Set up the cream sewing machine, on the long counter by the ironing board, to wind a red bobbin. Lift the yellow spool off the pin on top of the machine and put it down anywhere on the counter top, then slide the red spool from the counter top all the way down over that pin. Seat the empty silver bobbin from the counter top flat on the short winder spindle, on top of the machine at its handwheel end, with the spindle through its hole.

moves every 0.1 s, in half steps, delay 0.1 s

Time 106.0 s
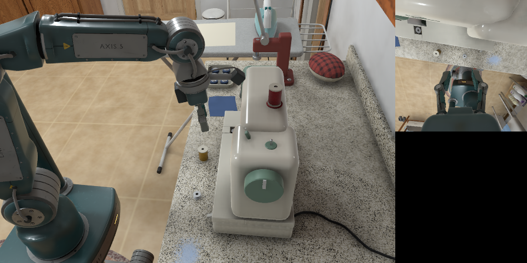C542 R492621393512599502506501400040

R473600487499508507500
R477600489499508507500
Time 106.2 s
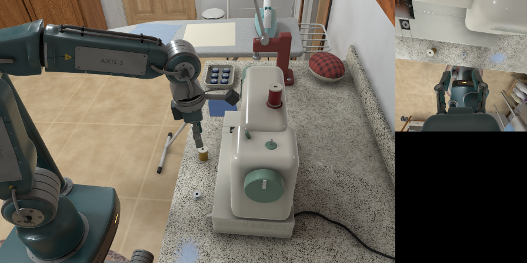C542 R489633392509600501503500400040

R480600489500508506500
R483600489500506506500
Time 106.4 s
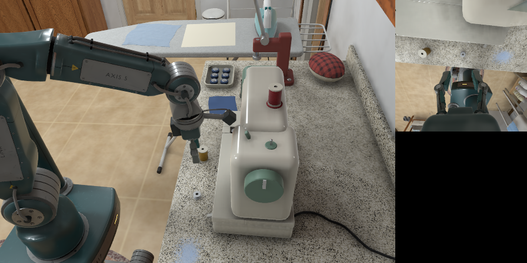C542 R487644391506600500500500400040

R486600492
R490586496
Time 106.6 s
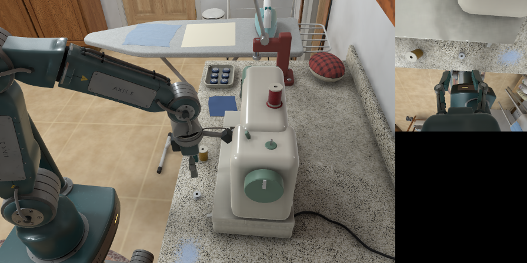C542 R485656389504600500498500400040

R494562497
R497536497
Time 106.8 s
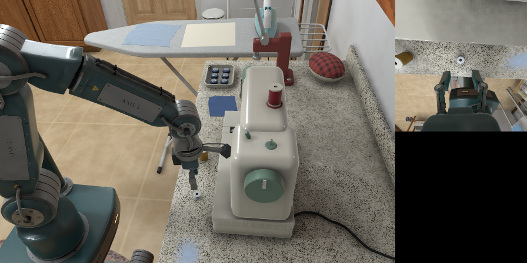C542 R484666389504600500498500400040

hold
hold
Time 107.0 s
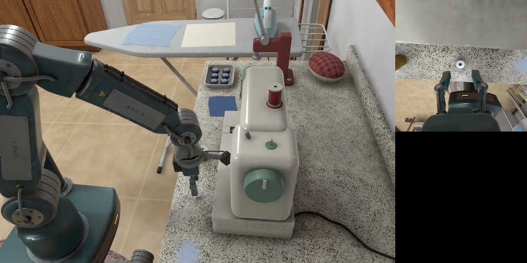C542 R484671389504600500498500400040

hold
hold
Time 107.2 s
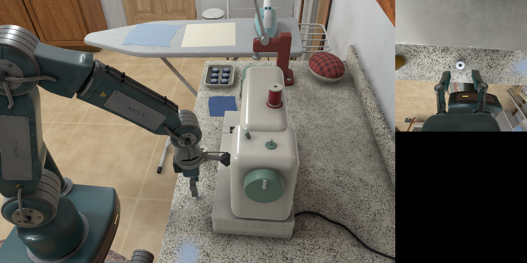C542 R484671389504600500498500400040

R500516500
R501534501
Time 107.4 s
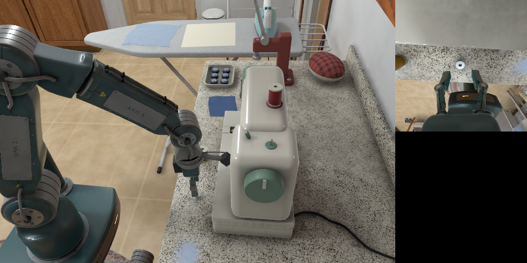C542 R484671389504600500498500400040

R503540500
R501534499500502500500
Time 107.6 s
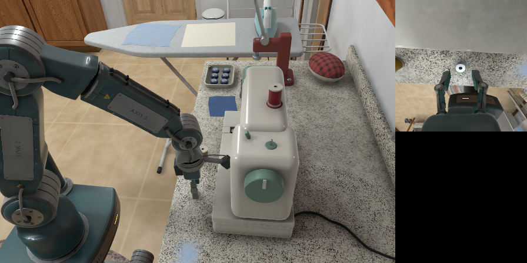C542 R484674389504600500498500400040

R501520499
hold
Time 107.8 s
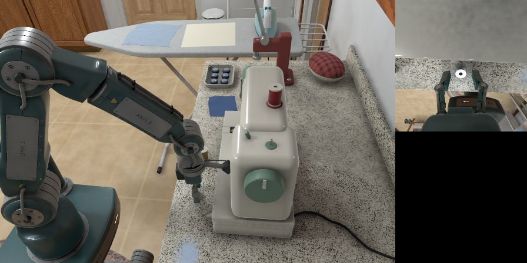C542 R485680389503600500497500400040

hold
R496496499501500499460
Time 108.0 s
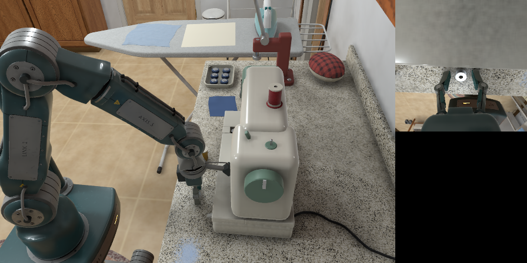C542 R485681389503600500497500400040

hold
R499496499500500500500
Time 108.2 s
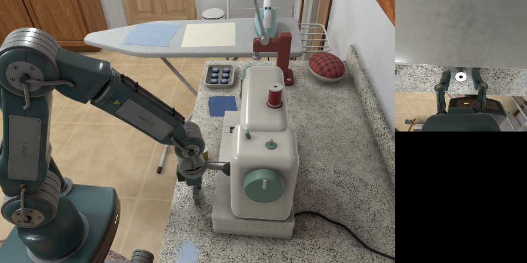C542 R485681389504600500497500400040

hold
hold
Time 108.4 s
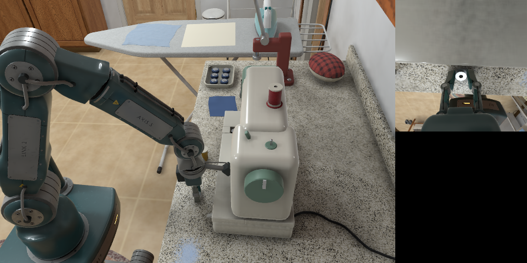C542 R485681389504600500497500400020

hold
R499496499
R499484499
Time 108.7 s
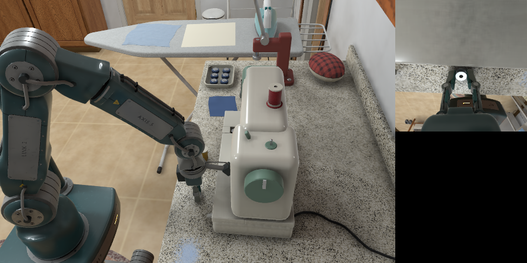C542 R485681389504600500497500400020

R499468499
R499452499
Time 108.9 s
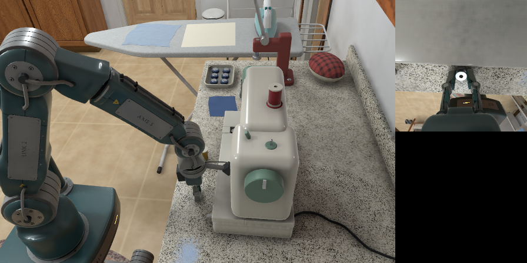C542 R485680389504600500497500400020

R499442499
R496448499
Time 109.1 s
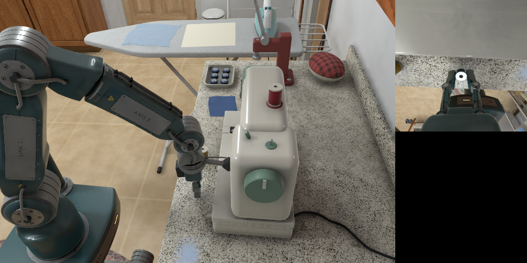C542 R485675389504600500497500400020

R496464499
R499480499
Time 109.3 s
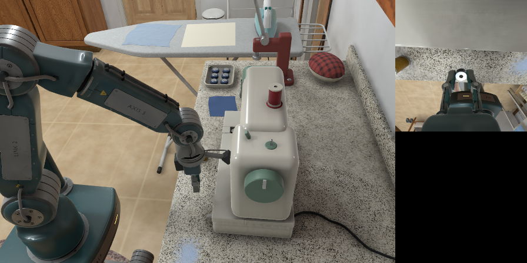C542 R485670389504600500497500400020

hold
hold
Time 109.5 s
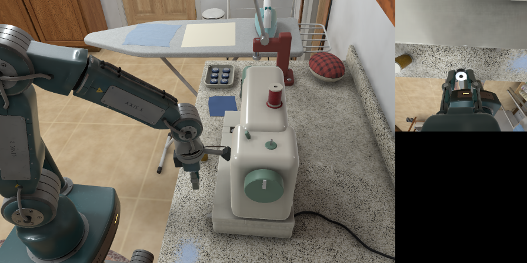C542 R485667389504600500497500400020

hold
R501478496
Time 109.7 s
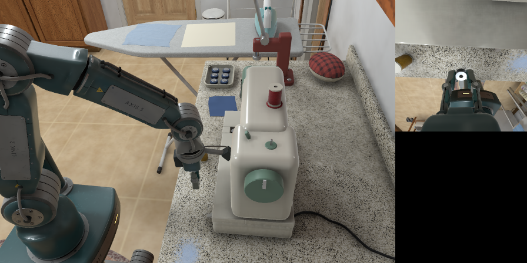C542 R485667389504600500497500400020

R504456493
R507428490
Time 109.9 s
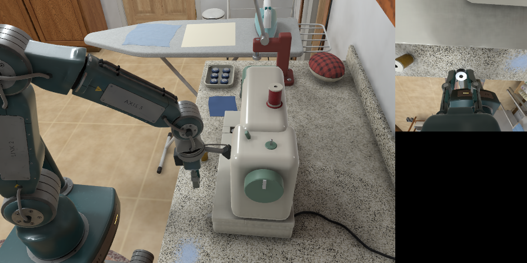C542 R486664389504600500497500400020

R510410487
R513400484
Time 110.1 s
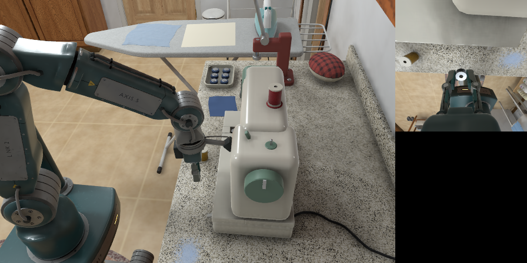C542 R487655388504600500497500400020

R513398484
R511398486500498500500
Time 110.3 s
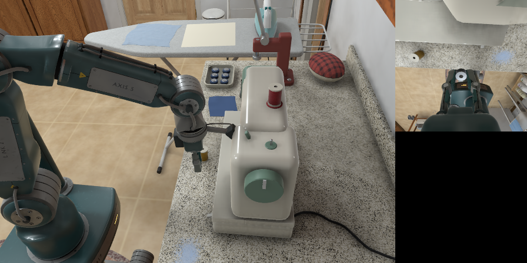C542 R488645386504600500497500400020

R513398487
R514398486
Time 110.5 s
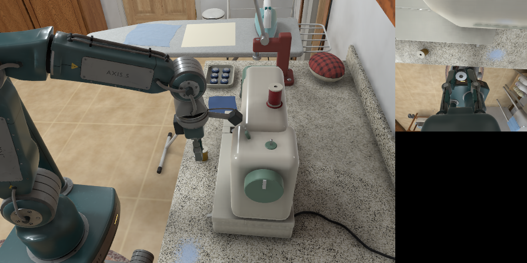C542 R489634385504600500498500400020

R516398484
R523400480
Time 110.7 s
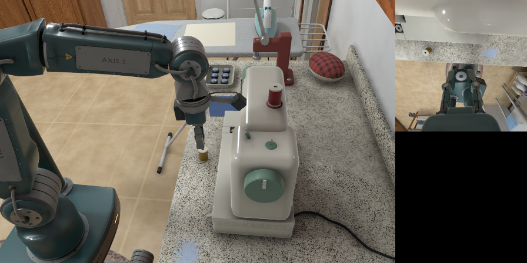C542 R491623384504600500498500400020

R535408476
R557428469
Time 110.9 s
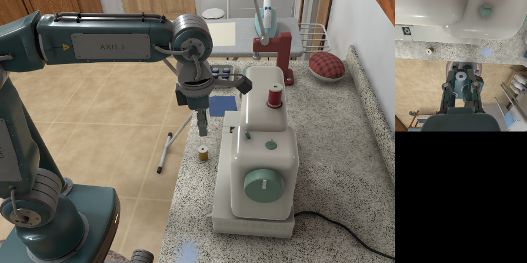C542 R493614382504600500498500400020

R574448463
R586474459
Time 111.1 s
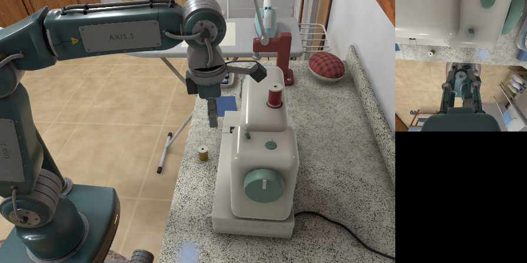C542 R501605378504600500497500400020

R592492459
R591504460
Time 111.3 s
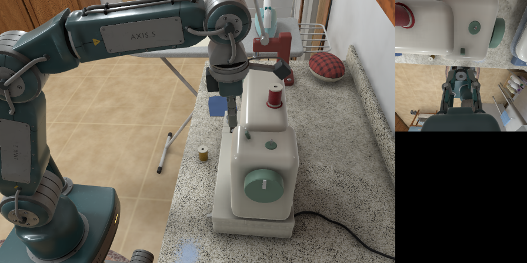C542 R511603374503600500497500400020

R581510462
R555518473
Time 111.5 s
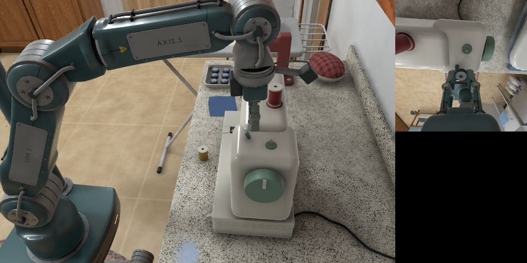C542 R518603371503600500497500400020

R528522486
R510512496
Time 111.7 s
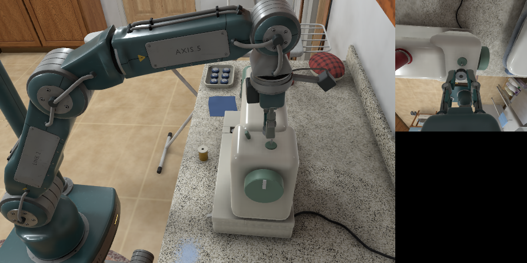C542 R525605368503600500497500400020

hold
hold
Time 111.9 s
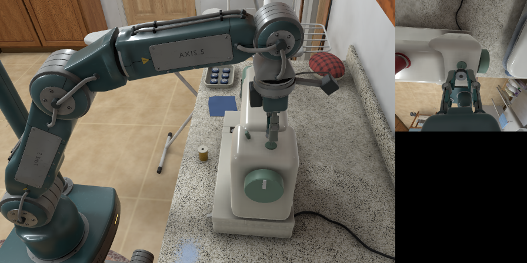C542 R527607368504600500497500400020

R497498497
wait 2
R499498499
R500500497
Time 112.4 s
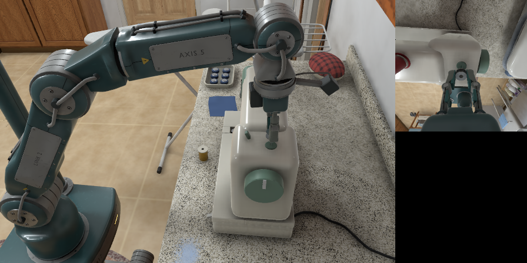C542 R527607368504600500497500400020

R500502497
R497506497
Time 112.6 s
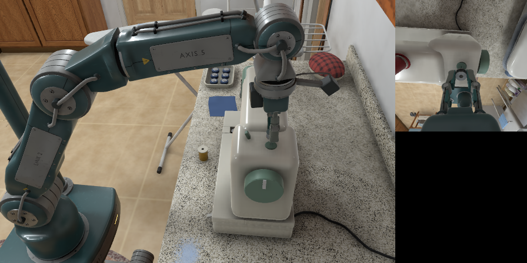C542 R527607368504600500497500400020

R497506497
R497506497
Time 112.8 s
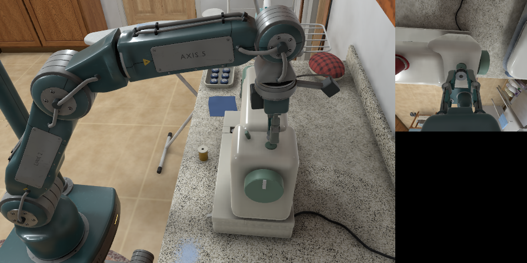C542 R527608367504600500497500400020

R497508497
R496506499
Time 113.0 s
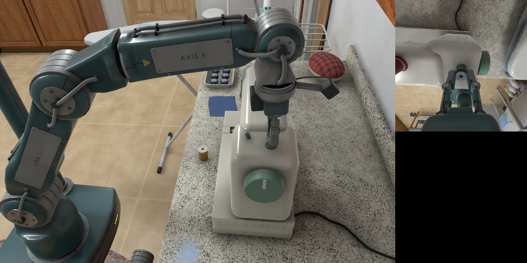C542 R527609367504600500497500400020

R497506500
R499506499
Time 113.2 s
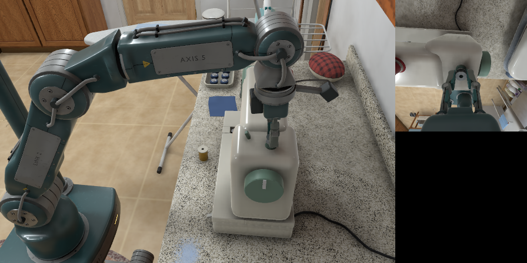C542 R527610367504600500497500400020

R497506497
R497506497
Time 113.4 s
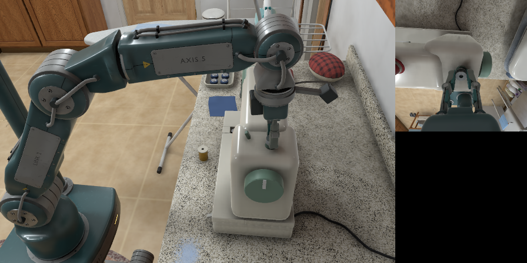C542 R527611368504600500497500400020

R496504499
hold
